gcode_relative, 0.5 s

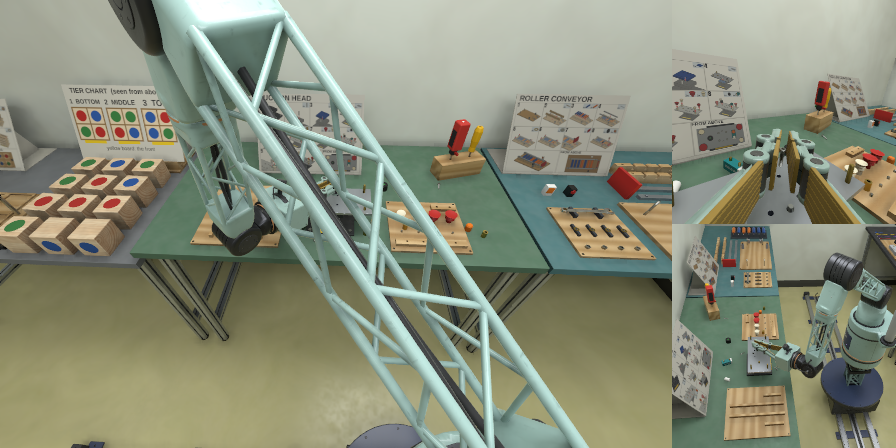R 741 253 145, 76 -63 -15, -64 -77 -1, 9. Camera 60 214 674, 69 3 -72, 5 -100 0

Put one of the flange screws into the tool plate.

G91 G1 X-0.4 Y0.0 Z-8.3 A-0.2 B0.0 C0.3 S0.0
